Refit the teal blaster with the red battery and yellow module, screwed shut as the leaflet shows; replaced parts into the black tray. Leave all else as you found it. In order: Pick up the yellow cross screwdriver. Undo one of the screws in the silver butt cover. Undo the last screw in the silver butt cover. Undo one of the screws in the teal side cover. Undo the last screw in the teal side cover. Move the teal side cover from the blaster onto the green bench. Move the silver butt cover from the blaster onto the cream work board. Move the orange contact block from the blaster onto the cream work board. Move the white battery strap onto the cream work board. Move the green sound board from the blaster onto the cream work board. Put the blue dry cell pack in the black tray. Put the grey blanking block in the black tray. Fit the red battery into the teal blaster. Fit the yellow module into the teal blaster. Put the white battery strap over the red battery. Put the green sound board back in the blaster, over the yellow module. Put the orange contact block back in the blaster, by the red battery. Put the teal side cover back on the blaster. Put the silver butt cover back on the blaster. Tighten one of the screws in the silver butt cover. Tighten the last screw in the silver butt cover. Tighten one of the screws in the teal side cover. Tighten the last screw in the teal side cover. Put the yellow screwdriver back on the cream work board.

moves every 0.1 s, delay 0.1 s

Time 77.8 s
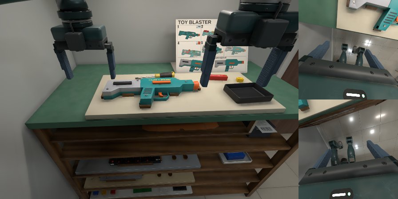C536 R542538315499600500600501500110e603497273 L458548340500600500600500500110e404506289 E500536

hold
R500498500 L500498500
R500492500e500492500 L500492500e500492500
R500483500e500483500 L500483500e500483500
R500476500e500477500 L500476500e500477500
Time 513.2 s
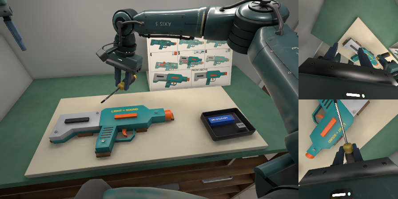C543 R473584356486599495418491556026e548524328 L406543340500600500583500556062e395507267 E481543

R500513512501542489500
R501513512502541490500
R501515511502536491500
R501519508502528493500
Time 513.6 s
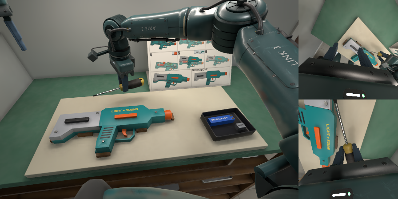C543 R474589361500600500464500593026e538524327 L406543340500600500583500556062e395507267 E481543

R500524505502518496500
R500527502501509498500
R500526501
R500519500
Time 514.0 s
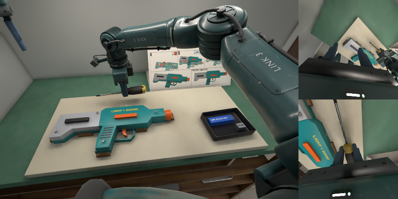C543 R474600363506600501486500599026e534529327 L406544340500600500583500556062e395507267 E481543

R500512500
R500507499
R500506500
R500508500
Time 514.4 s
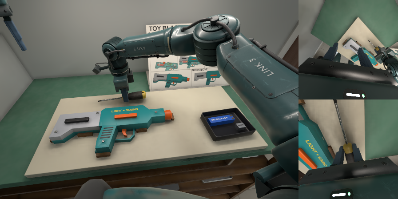C543 R474605363506600501486500599026e533532327 L406544340500600500583500556062e395507267 E481543

R500509500
R500508500
hold
R500502500
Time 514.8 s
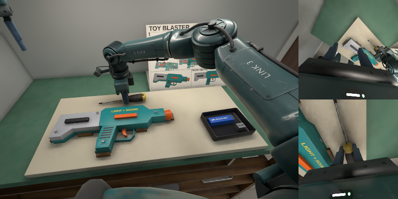C543 R474608363506600501486500599026e533533327 L406543340500600500583500556062e395508267 E481543

hold
hold
R500501500
R500500500500500500524
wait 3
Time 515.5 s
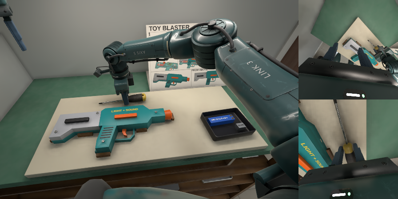C543 R474608363506600501486500599041e533533327 L406544340500600500583500556062e395508267 E481543

hold
hold
R500499500
R500495500
R500489500
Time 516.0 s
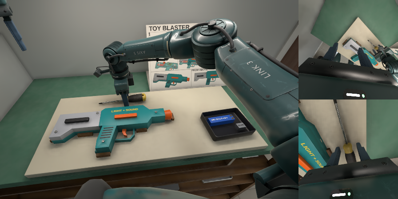C543 R474608363506600501486500599050e533533327 L406544340500600500583500556062e395507267 E481543

R500480500
R501473500
R504467495
R508466489500500501500e517474498
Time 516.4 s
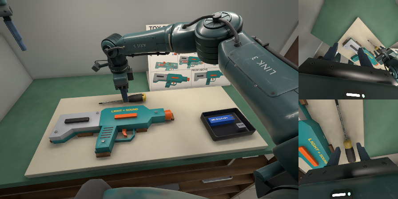C543 R474598363506600501486499599050e536527327 L406544340500600500583500556062e395507267 E481543

R514466480
R519468473499500502500
R522469468499500502500
R523469466499500502500
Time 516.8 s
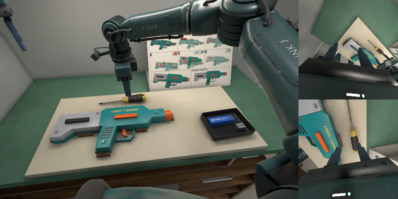C543 R479586355504600501486499599050e545518326 L406544340500600500583500556062e395508267 E481543

R523470466499500502500
R521474469
R516481477499500501500
R510487485
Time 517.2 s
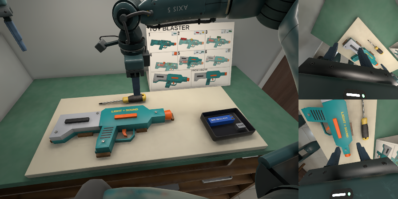C543 R488574341501600501486499599050e560509322 L406544340500600500583500556062e395508267 E481543

R505494493
R501498498
R500500500
hold
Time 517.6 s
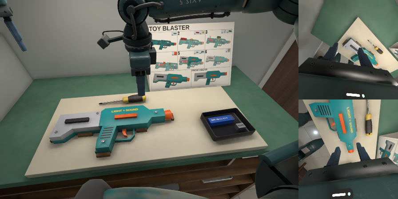C543 R491570337500600501486499599050e564508321 L406544340500600500583500556062e395508267 E481543

hold
hold
hold
hold
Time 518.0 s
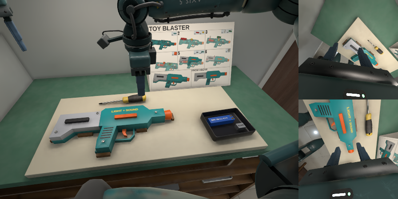C543 R491570337500600500486500599050e564508321 L406544340500600500583500556062e395508267 E481543

hold
hold
hold
hold
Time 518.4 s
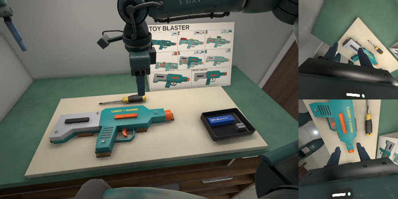C543 R491570337500600500486500599050e563508321 L406544340500600500583500556062e395508267 E481543

done
